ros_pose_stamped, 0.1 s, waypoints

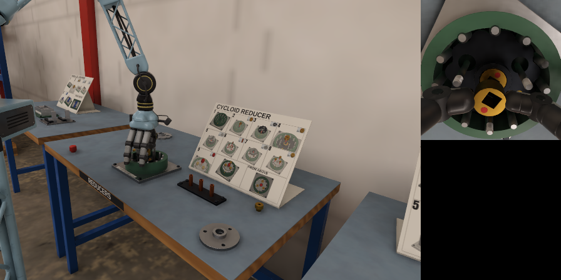R 418 -382 68, 0 0 -100, -96 29 0, 28, tips 0 -28 158, 30 95 176, 0 23 160, -30 95 176. Camera -582 -553 432, 95 -8 -29, -7 -100 5
pose: {position: {x: 0.4182, y: -0.3820, z: 0.0682}, orientation: {x: 0.596, y: -0.803, z: -0.002, w: 0.000}}
gripper: {position: 0.0279}
thumb: {thumb_x: 0.0000, thumb_y: -0.0280, thumb_z: 0.1577}
index: {index_x: 0.0303, index_y: 0.0945, index_z: 0.1762}
middle: {middle_x: 0.0000, middle_y: 0.0231, middle_z: 0.1602}
ring: {ring_x: -0.0303, ring_y: 0.0953, ring_z: 0.1758}

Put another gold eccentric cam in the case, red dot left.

pose: {position: {x: 0.4180, y: -0.3816, z: 0.0656}, orientation: {x: 0.598, y: -0.802, z: -0.002, w: 0.002}}
gripper: {position: 0.0130}
thumb: {thumb_x: 0.0000, thumb_y: -0.0206, thumb_z: 0.1548}
index: {index_x: 0.0303, index_y: 0.0952, index_z: 0.1763}
middle: {middle_x: 0.0000, middle_y: 0.0117, middle_z: 0.1555}
ring: {ring_x: -0.0303, ring_y: 0.0949, ring_z: 0.1760}
